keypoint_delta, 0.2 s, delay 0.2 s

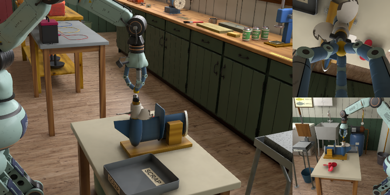R -26 502 1404, 1 100 1, -23 0 97, 12, tips 0 -14 145, 12 7 145, -12 8 145. Base. Camera 796, 1 36 93, 100 -3 0

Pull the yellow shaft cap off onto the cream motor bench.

R468485558493500510509500488t500514494i485489490m515489490 B500500500
